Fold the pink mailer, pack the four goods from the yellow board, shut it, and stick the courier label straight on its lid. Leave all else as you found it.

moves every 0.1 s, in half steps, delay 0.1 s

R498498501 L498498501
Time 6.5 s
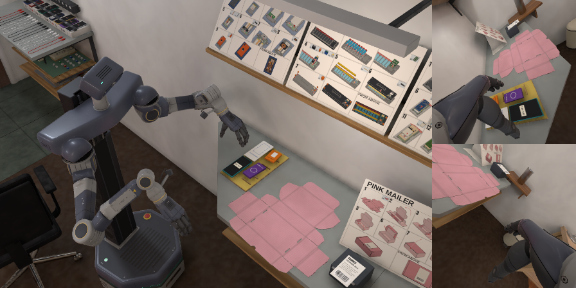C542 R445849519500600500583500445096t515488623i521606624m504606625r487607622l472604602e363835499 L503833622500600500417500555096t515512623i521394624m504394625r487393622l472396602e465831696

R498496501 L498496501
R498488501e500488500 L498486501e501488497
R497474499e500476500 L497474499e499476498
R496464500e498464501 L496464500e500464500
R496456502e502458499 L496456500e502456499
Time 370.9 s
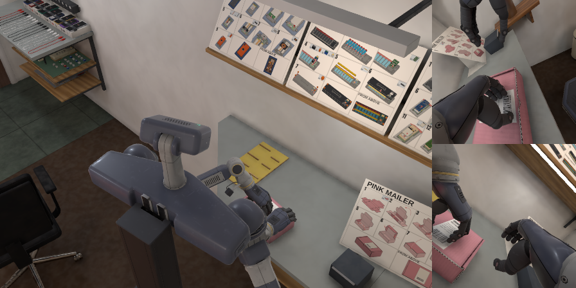C542 R547842511534587536560450563052t515513624i521580625m504580625r487580622l473583609e535818399 L527865541500600501415499552040t515481624i521426625m504426624r488424622l472422610e436836537

L496510502501500502500m500498501
Li500498501
hold
Lm500497502
Li500497501m500496502
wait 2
L495512503497500499500i500496501m500496502
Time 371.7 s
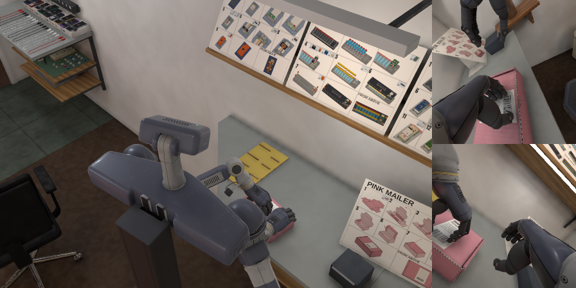C542 R547842511534587536560450563052t515513624i521580625m504580625r487580622l473583609e535819399 L527865541500600501415500552040t515481624i521426625m504426625r488424622l472422610e436836537

L495512503494500492500m500495502
L494512501493500490500
L494512501493500490500i500500499
L496514500494500492500i500502499m500501499
Lm500503498
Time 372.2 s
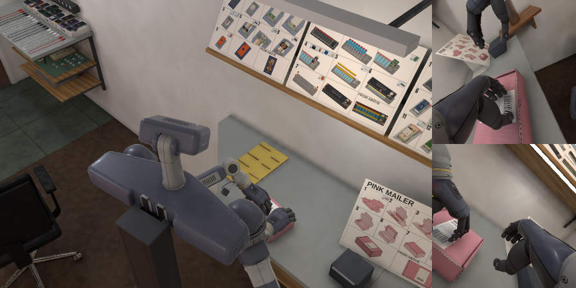C542 R547842511535587536560450563052t515513624i521580625m504580625r487580622l473583609e535819399 L526864542509600496415510552043t515481624i521424625m504422627r488424622l472422610e433838534

R500500500 L497514499t501501501m500503499
hold
hold
R504496494t500497501i500503501m500503500r500503500l500503500 L497496499t500501501
R508492488500498500500i500504501m500504500r500504500 L496476500497498499500t500504501i500497500m500497500r500497500l500497500
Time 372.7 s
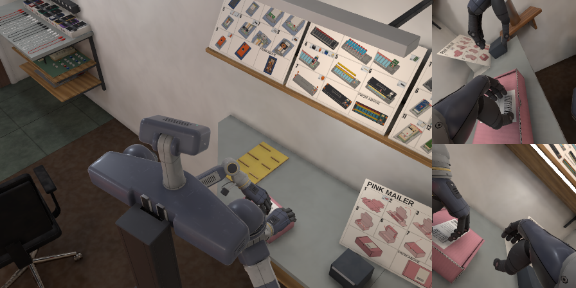C542 R548842510535587536560450563053t515513624i521581625m504581625r487581622l473584609e535818399 L526864542508600496415509552041t515481624i521424625m504425626r488424622l472422610e434838535

R508490485t500495500i500505500m500505500r500506500l500503501 L493458503497494497500
R508492483498498501500r500504500l500503500 L486450509498492496500t500504500i500497500m500496500r500496500l500496500
R508492483498496501500t500494500i500505500m500505500r500505500 L482456513499490498500t500503500i500497500m500496500r500496500l500496500
R508490485t501496500l500503499 L480464518500490500500t500503500i500497500
R509492487500498500500t501494500i500506500m500506500r500505500l500506498 L476470524500490500500t500504500i500495500m500496500r500495500l501496500
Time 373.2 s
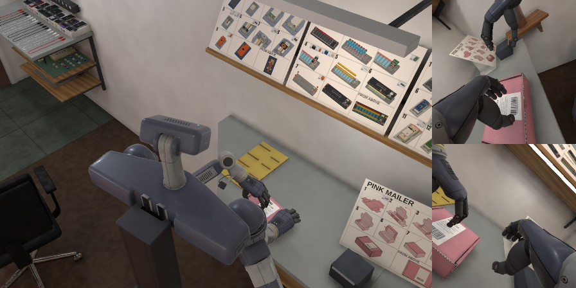C542 R550840507533587536558451565066t514506625i521587626m504587625r487588622l473588609e536812394 L524854544510599495412511546051t515486625i521420625m504420626r488419622l472417610e433838535

R509492487500498500500r500504500 L471476529499492498500i500497500r500497500
R508492485500498500500t500494500i500506500m500506500r500506500l500505498 L469482532499492498500t500505500i500495500m500495500r500495500l500495499
R507492486500496500500i500504500l499504499e493474481 L467484533500490500500i500497500l500497500
R508492485t500495500i500505500m500505500r500505500l499504498e487478482 L467484533500490500500t500506500i500494500m500494500r500495500
R508492483498498501500t500496500i500504500m500504500r500504500l500503499e484480481 L467486533500492500500i500496500m500496500l500499500
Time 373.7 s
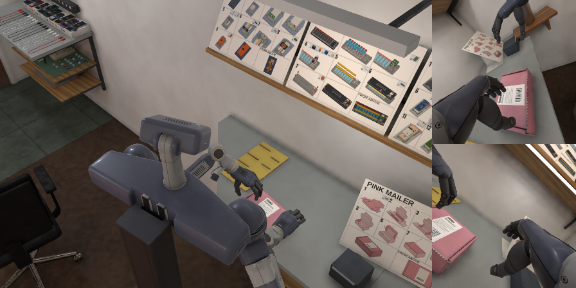C542 R554838503532587537557451567082t515498624i521596626m504595625r487596622l472597606e535804388 L515848554511599496408512537064t515493625i521413625m504413626r488413622l472411609e430838535

R508492485498498501500t500495500i500505500m500505500r500505500l500504498e485480483 L468486535500492500500t500506500i500494500m500495500r500494500l500495498
R509492487t500496500i500504500m500504500r500504500e487482482 L468486535500490500500m500496500
R508492485501498502500t500495500i500504500m500505500r500505500l500503498e483478483 L467486533500490500500t500505500i500495500m500495500r500494500l500494498
R508490485501496502500t500496499i500503499m500505500r501505499l500504498e483476483 L467484533500492500500t500505500i500495500m500495500r500495499l500494498
R508490485498496501500t500496499i500504499m500505500r501505499l499506497e486478484 L467484533499492498500t500505500i500495500m500495500r500495499l499493497
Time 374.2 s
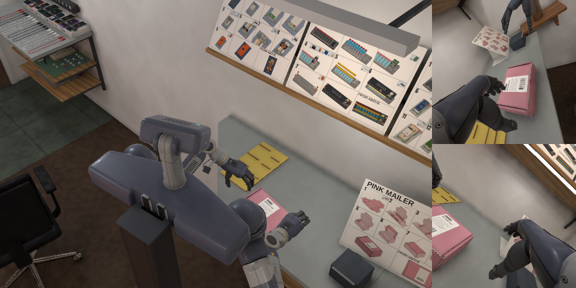C542 R556836499530588537556452568095t515492624i521602625m504602626r487602622l473599605e531800384 L507844562512599496405513530078t515500625i521406625m504406626r487405622l473407608e428838535

R508492485t500497499 L467486533499490498500t500505500i500496500m500495500r500496500
Rr500502500 L467486533500490500500t500504500i500496500m500495500r500496500l500496498
L468484535500490500500t500504499i500496500m500495500r500495500l500496498
L468484535500490500500t500504499i500496500m500496500r500496500
L467484533500492500500t500505499i500496499m500495500r500495500l500497498
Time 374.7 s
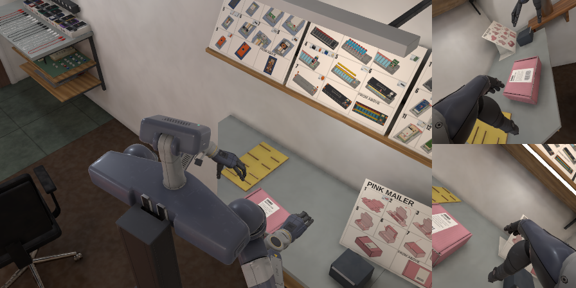C542 R558835497529588537555453569096t515488623i521604625m504606626r488607621l472605602e529795381 L498840573513599497403514520095t515508624i521398625m504398626r487397622l472398604e426837537

L468484535500492500500t500504499i500497499m500496500r500496500l500497498
L470486531500492500500
R499498498 L480492518500494500500
hold
hold
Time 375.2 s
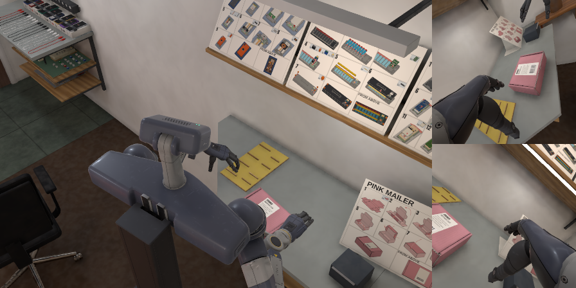C542 R558835497529588537555453569096t515488623i521604625m504606626r488607621l472605602e529795381 L492837579514599498402514515096t515512623i521397625m504394626r487393621l473398604e425837539

hold
hold
hold
hold
hold
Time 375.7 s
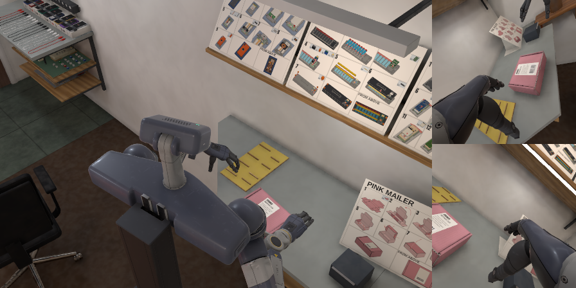C542 R558835497529588537555453569096t515488623i521604625m504606626r488607621l472605602e529795381 L492837579514599498402514515096t515512623i521397625m504394626r487393621l473398604e425837539

hold
hold
hold
hold
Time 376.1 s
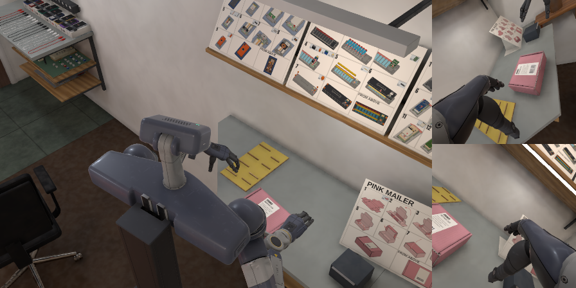C542 R558835497529588537555453569096t515488623i521604625m504606626r488607621l472605602e529795381 L492837579514599498402514515096t515512623i521397625m504394626r487393621l473398604e425837539

hold
hold
hold
hold
hold
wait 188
done
